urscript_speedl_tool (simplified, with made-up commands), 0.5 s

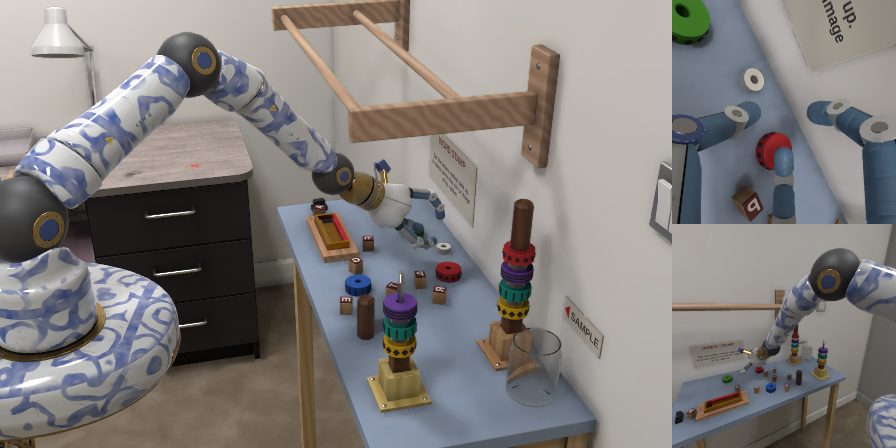R 167 713 1354, 72 61 34, 62 -36 -70, 44, tips 0 -30 147, 26 15 147, -26 15 146. Base. Camera 799, -1 46 89, 100 1 0

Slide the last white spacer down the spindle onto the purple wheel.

speedl(in_tool([0.020, -0.060, 0.119, -0.06, 0.01, -0.06]), a=5)
rq_move(177)
set_thumb([0.000, 0.000, 0.000])
set_index([0.000, 0.000, 0.000])
set_middle([0.000, 0.000, 0.000])
set_base([0.000, 0.000, 0.000])
